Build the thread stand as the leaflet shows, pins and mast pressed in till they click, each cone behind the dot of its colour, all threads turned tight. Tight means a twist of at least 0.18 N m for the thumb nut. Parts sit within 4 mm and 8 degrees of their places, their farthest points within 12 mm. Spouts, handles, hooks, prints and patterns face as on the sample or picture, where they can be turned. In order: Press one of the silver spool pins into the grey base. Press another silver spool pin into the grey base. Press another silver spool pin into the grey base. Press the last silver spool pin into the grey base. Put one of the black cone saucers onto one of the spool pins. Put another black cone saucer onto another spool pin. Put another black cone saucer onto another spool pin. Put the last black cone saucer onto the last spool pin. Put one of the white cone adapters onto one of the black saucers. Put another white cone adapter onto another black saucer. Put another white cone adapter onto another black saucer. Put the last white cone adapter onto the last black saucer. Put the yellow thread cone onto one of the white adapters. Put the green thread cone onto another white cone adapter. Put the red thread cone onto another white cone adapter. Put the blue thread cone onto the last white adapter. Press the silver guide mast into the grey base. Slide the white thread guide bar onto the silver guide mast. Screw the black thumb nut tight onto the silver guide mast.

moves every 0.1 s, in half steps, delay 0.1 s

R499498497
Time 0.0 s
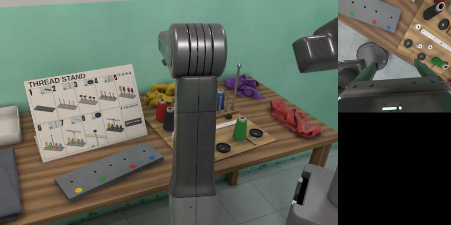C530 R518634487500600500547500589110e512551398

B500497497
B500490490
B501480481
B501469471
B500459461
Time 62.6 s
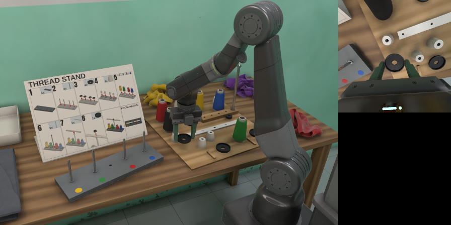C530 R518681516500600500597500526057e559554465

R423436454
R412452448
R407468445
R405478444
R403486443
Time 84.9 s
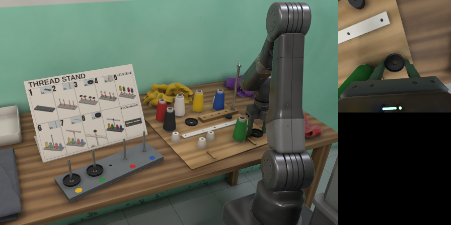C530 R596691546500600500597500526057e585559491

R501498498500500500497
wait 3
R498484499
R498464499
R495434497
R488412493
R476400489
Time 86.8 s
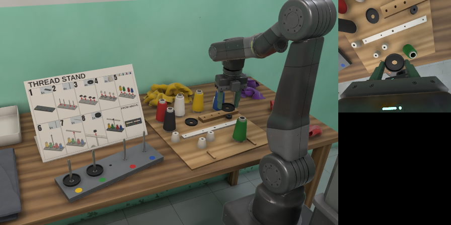C530 R556653530500600500597499526057e583548454

R399508459
R398508461
R398506461
R398506461
R399508459
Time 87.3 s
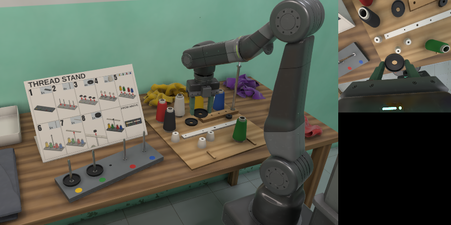C530 R532654520500600500597499526057e577548454

R399508459
R399508459
R398506461
R398508461
R399508459
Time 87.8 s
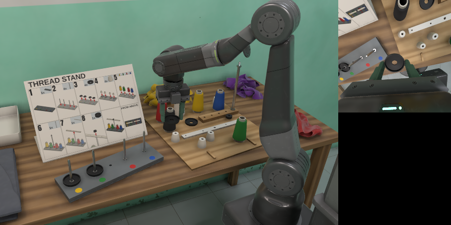C530 R503656508500600500597499526057e566551456

R399508459
R401510460
R403512461
R405516462
R414520465
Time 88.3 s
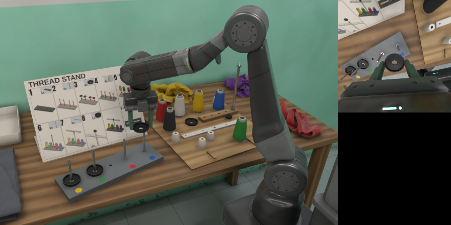C530 R476659497500600500597500526057e549556457

R439522474
R466518486
R487510495
hold
hold
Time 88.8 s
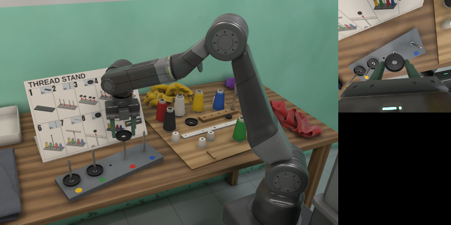C530 R463663492500600500597500526057e538562456

R503498499
hold
hold
R504498500
hold
R504498500
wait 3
R503508499
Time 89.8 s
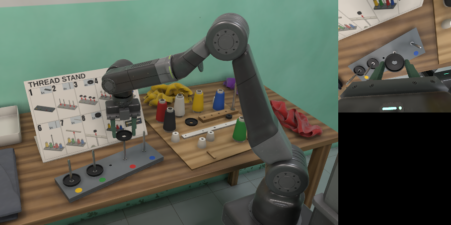C530 R464663492500600500597500526057e538561456

R503520499
R502534501
R500542500
R500560500
R503574499
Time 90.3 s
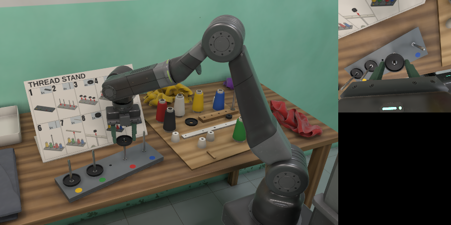C530 R464670492500600500597500526057e535563457

R504572500
R503556499
R503536499
R503522499
R502508501
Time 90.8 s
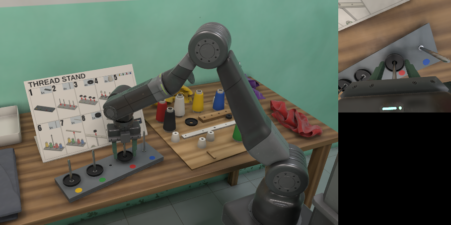C530 R464686492500600500597500526057e527568459

hold
R501498498
hold
hold
hold
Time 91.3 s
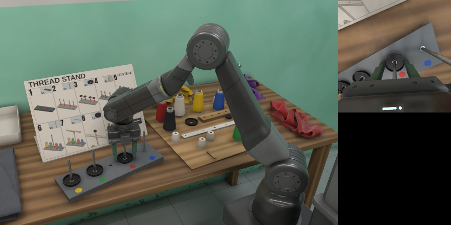C530 R464688492500600500597500526057e527569459

R503498499500500500511
hold
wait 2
R502490501500500500504
R502474501
R502446501
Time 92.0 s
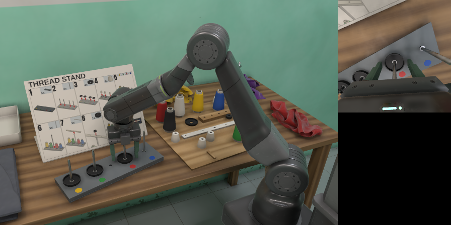C530 R464687492500600500597500526072e527569459

R503414499
R511398508500496500500
R524398522500490500500
R541418545500482500500
R560446565500474500500
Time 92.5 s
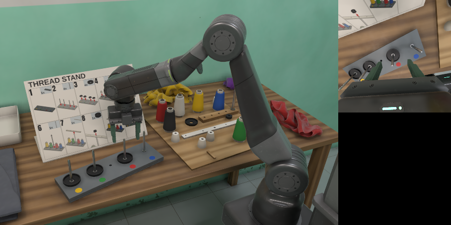C530 R466666495500600500596500529072e538562457

R572472578500468500500
R576490582500466500500
R576498582501466498500
R578500583501464498500
R578500583500464500500
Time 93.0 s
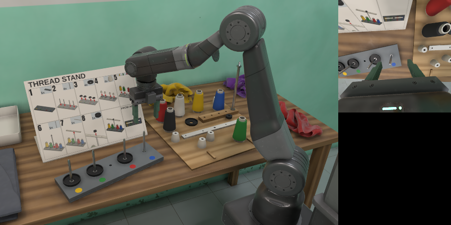C530 R484659515500600500584500554072e549557464

R578500583500466500500
R578500583501466498500
R578502583501464498500
R576502582502464501500
R576500582502464501500
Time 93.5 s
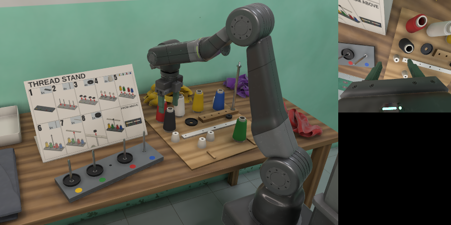C530 R504659537500600499562500579072e555558473

R577504580501466498500
R577512580501466498500
R567534573502468501500
R554562559502474501500
R536586538501484498500
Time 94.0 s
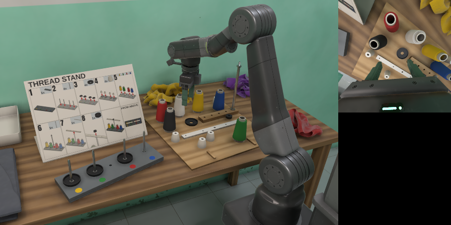C530 R524663559499600500534501594072e559561485

R518598517501492498500
R507588504
R501564498
R501536498
hold
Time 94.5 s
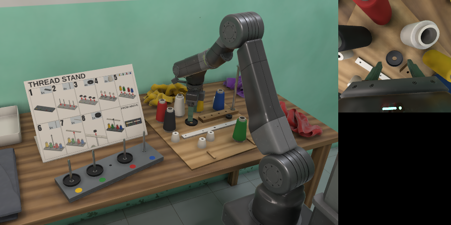C530 R529685565500600500527500596072e554569497

hold
hold
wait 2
R498500499
hold
hold
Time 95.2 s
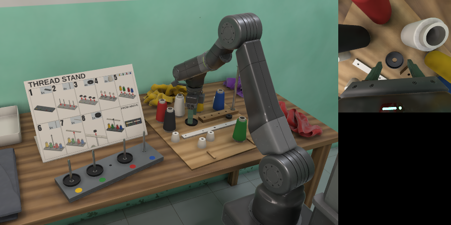C530 R528687565500600500527500596072e553569497

R501498498
hold
R501500498
R501508498
R501516498
R501518498
R501514498
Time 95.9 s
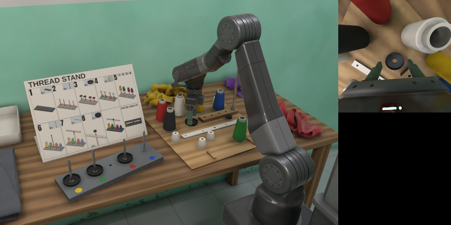C530 R528688565500600500527500596072e553570498

hold
R501502498
R501500498500500500482
hold
hold
